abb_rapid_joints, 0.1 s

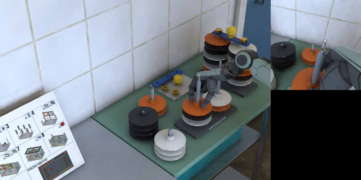R joints -10 -12 112 22 -62 6, 472 184 126, -6 42 -90, 99 15 0, 25, tips 19 25 149, 20 86 150, 8 52 80, -14 50 70. Torso joints 794. Base. Camera -613 1113 1213, 70 -41 -59, -53 -85 -3
MoveAbsJ [-10.1,-12.3,112.2,21.7,-61.6,6.3], vmax, fine, tool0;
g_MoveTo 25.1;
Set_thumb [19.1,24.8,148.9];
Set_index [19.5,85.6,150.2];
Set_middle [8.1,52.4,79.6];
Set_ring [-13.5,50.2,70.5];
Set_torso [794.2];
Set_base [0.0,0.0,0.0];

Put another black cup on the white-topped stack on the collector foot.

MoveAbsJ [-10.1,-12.3,112.5,21.7,-61.8,6.4], vmax, fine, tool0;
Set_thumb [19.1,25.4,148.9];
Set_index [19.4,87.3,150.1];
Set_middle [8.1,52.2,86.5];
Set_ring [-13.5,48.2,78.5];
